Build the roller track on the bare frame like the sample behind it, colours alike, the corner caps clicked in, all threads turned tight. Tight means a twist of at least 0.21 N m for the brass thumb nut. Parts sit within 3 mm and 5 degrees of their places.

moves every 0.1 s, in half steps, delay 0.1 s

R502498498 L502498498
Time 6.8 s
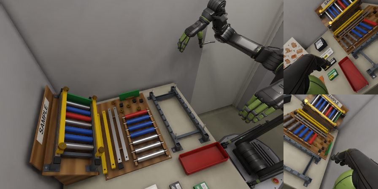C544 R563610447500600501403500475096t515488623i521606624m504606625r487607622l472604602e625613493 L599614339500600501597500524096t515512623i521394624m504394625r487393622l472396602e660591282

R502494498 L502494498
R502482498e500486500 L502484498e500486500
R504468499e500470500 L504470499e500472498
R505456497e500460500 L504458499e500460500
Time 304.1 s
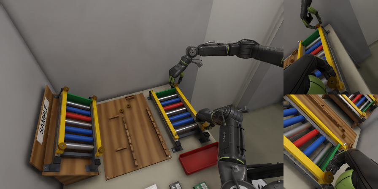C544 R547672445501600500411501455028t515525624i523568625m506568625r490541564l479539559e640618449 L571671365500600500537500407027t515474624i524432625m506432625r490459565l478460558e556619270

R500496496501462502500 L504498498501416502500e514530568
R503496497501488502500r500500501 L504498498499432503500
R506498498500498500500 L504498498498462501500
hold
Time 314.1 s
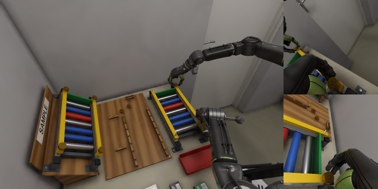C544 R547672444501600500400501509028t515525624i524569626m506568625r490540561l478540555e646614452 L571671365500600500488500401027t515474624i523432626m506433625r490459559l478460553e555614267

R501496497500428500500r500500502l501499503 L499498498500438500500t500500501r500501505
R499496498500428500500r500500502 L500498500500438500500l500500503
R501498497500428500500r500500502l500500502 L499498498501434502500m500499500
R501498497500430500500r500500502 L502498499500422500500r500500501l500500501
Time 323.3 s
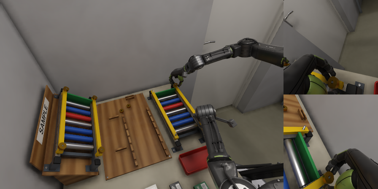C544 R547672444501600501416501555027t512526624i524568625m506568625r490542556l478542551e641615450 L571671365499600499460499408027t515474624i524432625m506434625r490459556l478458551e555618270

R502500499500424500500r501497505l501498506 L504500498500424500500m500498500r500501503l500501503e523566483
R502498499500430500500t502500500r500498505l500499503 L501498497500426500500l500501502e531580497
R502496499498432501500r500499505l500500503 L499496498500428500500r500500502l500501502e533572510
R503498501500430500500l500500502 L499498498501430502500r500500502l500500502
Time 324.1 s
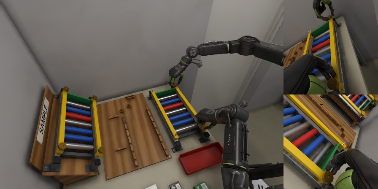C544 R547672445501600501413501451028t515525624i524568625m506568625r490540566l478540558e642613450 L571671365501600501564500423028t515475624i524432625m506432625r490459563l479462557e565639272

R502496495500462500500 L501498497498462501500
R501496497500486500500l500499501 Lr500501501l500500501
Lr500501501l500500501
Ll500500501
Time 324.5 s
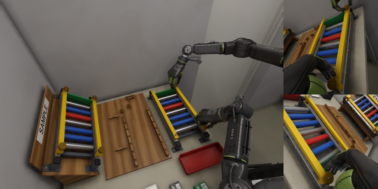C544 R547672444501600500427501432028t515525624i524568625m506568625r490540566l479539560e635615448 L571671365500600500580500440028t515475624i524432625m506432625r490459565l479461559e566641279

Lr500500501
hold
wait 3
Rt500505500i500495500m501491501 L500498496t500490500i500510500m500510500
Lt500494499i499503500m500502500r500500499
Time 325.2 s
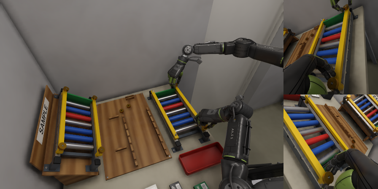C544 R547672444501600500427501432027t515526624i524568625m506568625r490540566l478539560e635615448 L571672365500600500580500440028t515474624i524432625m506432625r490460566l479461559e566641279

Rt500505500i500494500m500495500 Lt501484496i499507498m500506498r500500497l500499498
Rt500501500i500499500 Lt502474490i498510496m499509495l501500497
Rt501513496i499494498m499493496r500500498l501501499 Lt503472489i498513496m499511495r500500497l501499497
Rt502524491i498489496m499487494r500500497l501500497 Lt503471489i498515495m499513495r500500497l501499498
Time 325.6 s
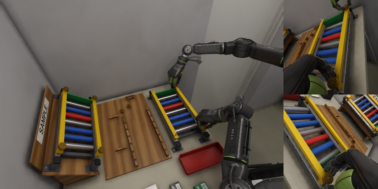C544 R547672444501600500427501432022t515527625i524565626m506564626r490540566l478539560e635615448 L571672365500600500580500439019t515470624i524435625m506436624r490460563l479461557e566641278

Rt503527490i498487496m499485494l501500497 Lr500500497l500500498
Rt503524491i498488496m500486494r500500497l501500497 Lr500500497l500500498
R503498497501510502500t503520493i498489496m500488495r500500497l501500497 L501498497500510500500t503471488r500500497l500500498
R506498498501528502500r500500497 L502500495501528502500
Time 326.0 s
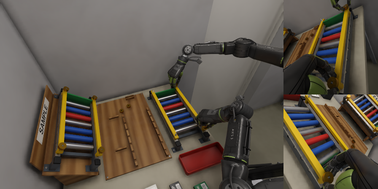C544 R547672444501600500426501433018t514530624i524564625m506563626r490540563l479539556e635615448 L571672365500600500579500439018t515470624i525436625m505437624r490460560l479460554e566641278

R508500499500542500500t503522493r500500497l500500498 L503500492503540501500r500499497l500499498
R506500499500546500500t505525491i498488496m499485494r500501497l500500498 L502500495502546499500
R506498498500546500500t508528490i498487496m499483493l500500498 L502500495500546500500t500473489i497516495l500499498
R504498498500546500500t511529489i498487496m499481492r500501498l500501498 L500500496500546500500r499499499e485472471
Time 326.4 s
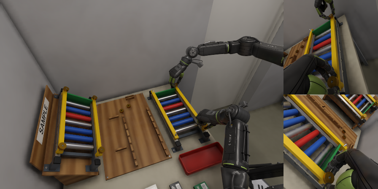C544 R547672444500600500412500453018t510530623i524563625m506564626r490540559l479539554e642614450 L571672364500600501561501421018t518468623i525435625m505437624r490459557l479459552e564638272

R504498500500548500500m500480491r500501498 L500500496499546498500
R504498500502548499500t514529489 L500500496499546498500
R503500501502548499500 L500500496500546500500t498474489i497517494r500498499
R503500501500548500500i497490496m496478490r499501499l500501499 L500500496500548500500
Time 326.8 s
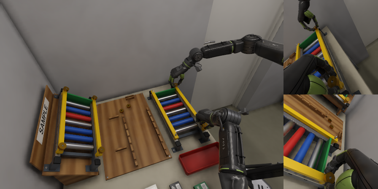C544 R548672443500600500401500486017t511531624i525560625m509566627r490541557l479540552e646612452 L571672364500600500531500405017t519468623i525435625m505437624r490458556l478459551e561633266

R503498503500548500500e498492501 L500500496500548500500
R503498503502550499500t513529488i497492497m497476489r500501499 L500500496500546500500t496474490
R503498503502550499500 L500500496500546500500
R503498503502550499500 L500500496500548500500
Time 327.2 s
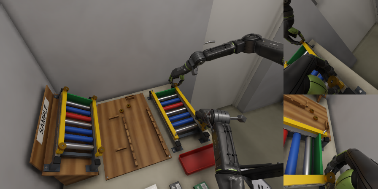C544 R547672443500600500403500524016t510532623i525560625m506566627r490542556l478541551e646610452 L571672364500600501492501400017t518468623i525435625m505437624r490457556l478459551e559628265

R504498498499548498500t512527488i497488495m498479490r499501500l500501500 L500498496498546501500
R503498497499548498500 L500498496498546501500
R503498497502538499500t511527489i496486495m498477489 L500500496500536500500
L500498496500518500500t496475489l500499500
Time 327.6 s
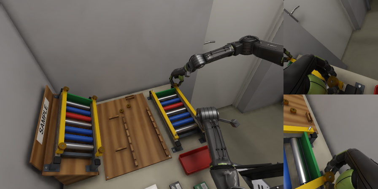C544 R547672443500600500417500555017t513532623i525562625m506566626r490543556l478542551e643612451 L571671365500600500460500409017t517468624i525435625m505437625r490457556l478459551e558625268

R504498498500506500500
Rm497479490
hold
R503498497501512497500t512527489m498478489 L500500496500512500500
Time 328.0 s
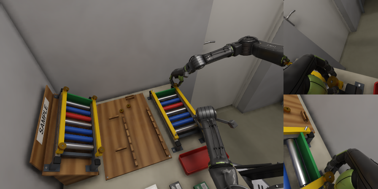C544 R547672444500600500419499558017t513532623i525562625m506566626r489543556l478542551e642613451 L571671365500600500456500410017t516468624i525435625m505436625r490457556l478458551e558625269

R503498497499528498500 L500498496500532500500
R503498497500540500500 L498498496500546500500
R503498497500544500500 L499498498500552500500
R502498495500536500500 L499498498500554500500
